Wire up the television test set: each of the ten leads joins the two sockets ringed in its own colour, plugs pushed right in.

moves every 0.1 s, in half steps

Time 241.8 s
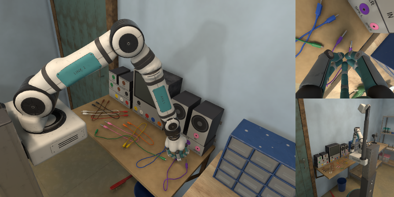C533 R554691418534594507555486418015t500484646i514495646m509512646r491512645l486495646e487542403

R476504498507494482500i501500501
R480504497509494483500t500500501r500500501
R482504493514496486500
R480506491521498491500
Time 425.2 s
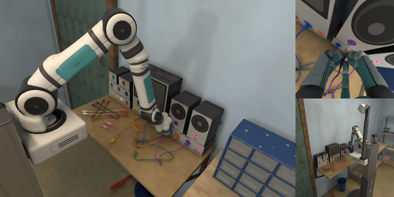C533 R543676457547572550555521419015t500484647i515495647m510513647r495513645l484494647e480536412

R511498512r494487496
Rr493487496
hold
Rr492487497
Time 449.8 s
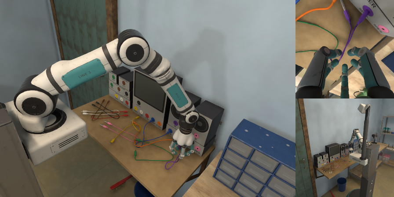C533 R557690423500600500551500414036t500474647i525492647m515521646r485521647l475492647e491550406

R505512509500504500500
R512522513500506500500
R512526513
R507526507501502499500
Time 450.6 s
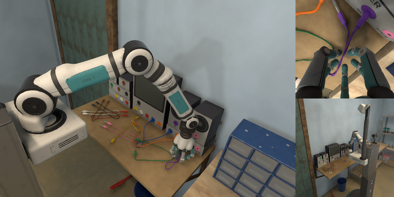C533 R559701426500600500548500412036t500474647i525492647m515521647r485521647l475492647e495560408

R499522499
R499522499
R499518499
R497512500
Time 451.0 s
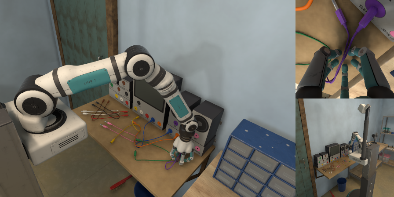C533 R560706426500600500548500412036t500474647i525492647m515521647r485521647l475492647e497564409

R497506500
hold
hold
Rt500503500i498501500m499498500r502497500l503501500
Rt500506500i495502500m497496500r503495500l505501500
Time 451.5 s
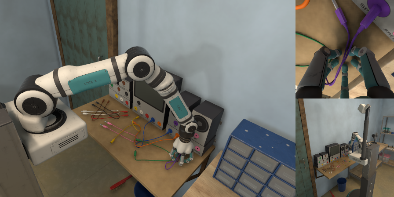C533 R560707426500600500548500412035t500475647i525492647m515521647r485521647l475492647e497565409

hold
Rt500506500i495502500m497496500r504495500l505502500
Rt500506500i495502500m497496500r504495500l505502500
Rt500506500i495501500m497496500r504495500l505502500
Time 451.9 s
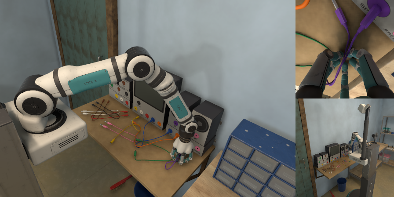C533 R560707426500600500548500412022t500482647i519494647m512516647r489515647l481494647e497565409

Rt500506500i495501500m497496500r504495500l506502500
Rt500506500i494502500m497496500r504494500l506502500
Rt500506499i494502499m497496499r504494499l506502499
Rt500507499i493501499m496495500r504494499l506502499
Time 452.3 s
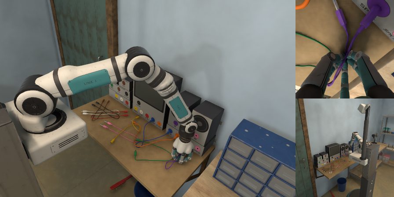C533 R560707426500600500548500412009t500488648i515497648m509512647r493510648l487496647e497565409

Rt500507499i492501499r505493501l506502499
Rt500507499m496496500r505493501
Rt500509498i490502500m495494500r506492498l508503501
Rt500510498i494500498m494493500l509503500
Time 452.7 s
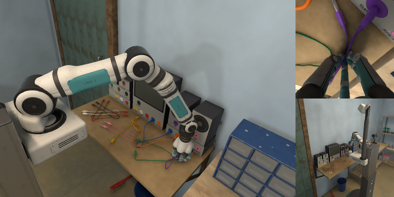C533 R560706426501600500548500412004t500490650i514497650m507509649r495506651l489497649e497565409

Rt500505497i495500496m493492499r503497498l511503498
Rm493491497l509503497
Rt500505496i492501496r503496498l507502497
Rt500514494i483504492m490488492r508489494l514505492
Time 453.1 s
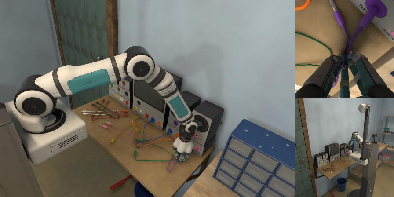C533 R560706426501600500548500412002t500490649i515497650m507507652r496506650l491496652e497565409

Rt500519492i476506488m486483487r512483489l522508487
Rt500522489i472508483m483479483r515479485l527510483
Rl527509483
Ri472507484
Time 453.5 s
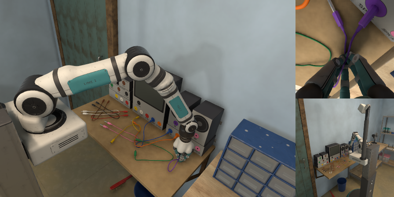C533 R560706425501600500548500412000t500494649i513497650m507506651r497506650l491498651e497565409

R494502500
hold
Ri472508483
hold
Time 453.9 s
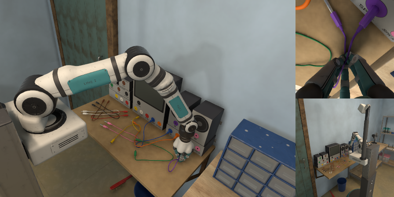C533 R560706426501600500548500412000t500494649i513497651m507506651r497506650l491498651e497564409

hold
hold
hold
R493502493
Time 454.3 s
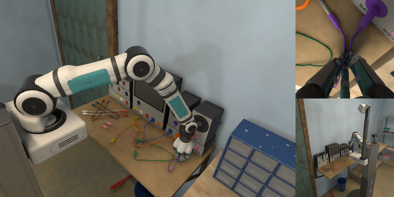C533 R560706426501600500548500412000t500495649i513497651m507506651r497506650l491498651e497564409

R489502486
R485500481
R483496480
R482492476
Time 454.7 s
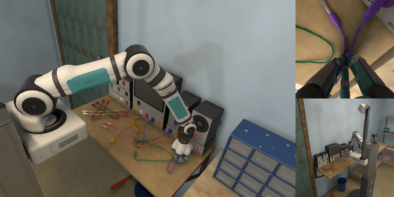C533 R557706422500600500548500412000t500495649i513497651m507506651r497506650l491498651e496562407

R482488476
R481484477
R478482477
R475482477
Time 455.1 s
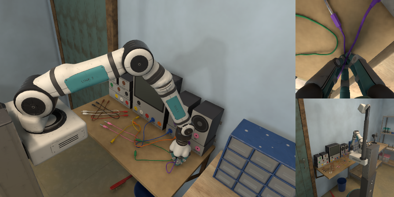C533 R554703417500600500548500412000t500495649i513497651m507506651r497506650l491498651e495557404

R471482478500498500500
R471482481500492500500
R466484482500488500500
R464488485500486500500
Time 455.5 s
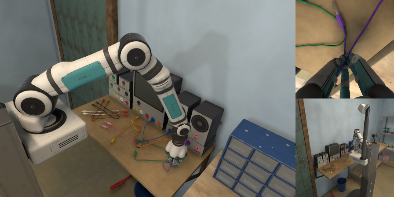C533 R547700413501600500552500415000t500495649i513497651m507506651r497506650l491498651e493551402

R462492487499486501500
R462500489499484501500
R465504492500484500500
R468510492500486500500
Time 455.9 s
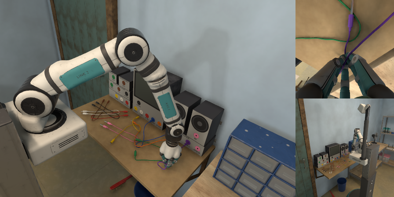C533 R540700411500600500562500421000t500495649i513497651m507506651r497506650l491498651e491548402

R469516494501490501500
R475518494501492501500
R480520494500494500500
R485518495500496500500
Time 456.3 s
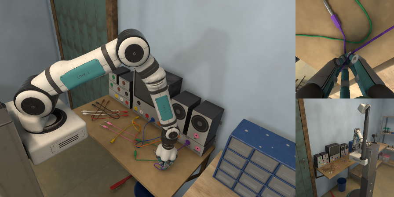C533 R536703410500600500567500425000t500495649i513497651m507506651r497506650l491498651e492549402

R489516497
R492510497
hold
hold
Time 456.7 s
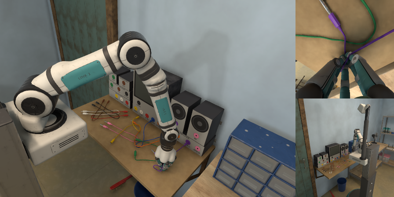C533 R535706410500600500567500426000t500495649i513497651m507506651r497506650l491498651e493550402

hold
hold
R497502500500510500500
R503502506500522500500
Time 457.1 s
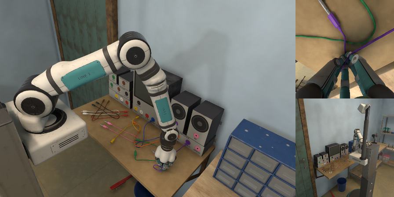C533 R535706410500600500565500424000t500495649i513497651m507506651r497506650l491498651e493551402

R505502509500526500500
R508502511501524499500i473507483m483480484l526508484
R505502509501516499500t500509493i482505488m489488489r508486491l517505489
Rt500492497i500499494m500504495r496503496l498499495
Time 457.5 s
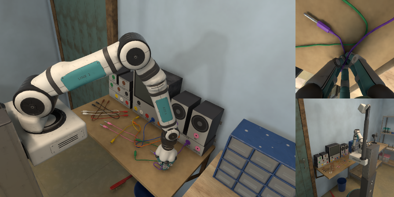C533 R536706412500600500551500414000t500495649i513497650m507506651r497506650l491498651e493552403

Rt500480498i512495496m510518499r488515497l490496494
Rt500478500i514495497m510518497r485519498l480492497
Rt500479499i513496498m507513499r488516497l484495497
Rt500492499i507498500r494508499l490497500
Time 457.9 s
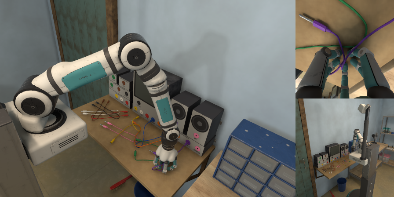C533 R537707412500600500551500414036t500473647i525492646m515521647r485521647l476492647e493552403

R499496499t500499500i502499501
Ri499500501r500500501
hold
Rt500501500r500499500
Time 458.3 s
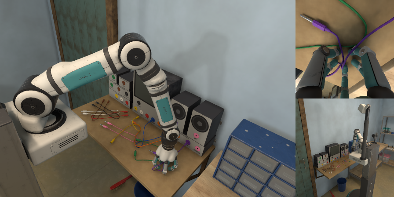C533 R537706412500600500551500414040t500472647i527491647m516522647r484523647l473491646e493552403

R499496499
hold
R499496499
R497494500
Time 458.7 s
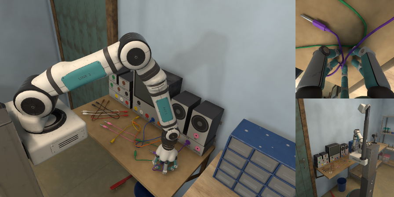C533 R537706412500600500551500414039t500472647i527492647m516522647r484522647l473491646e493552403

R497490500
R499488499
R499482499
R497474500
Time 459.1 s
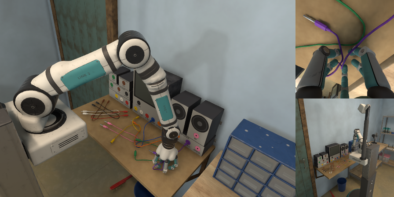C533 R537703412500600500551500414039t500472647i526492647m516522647r484522647l473491646e492550403

R497462500
R497454500
R499448499
R499446499
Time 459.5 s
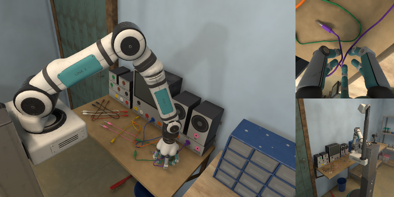C533 R537694412501600500551500414040t500472647i526491647m516522647r484522647l473491646e488542402

R499448499
R497456500
R497474500
R499490499
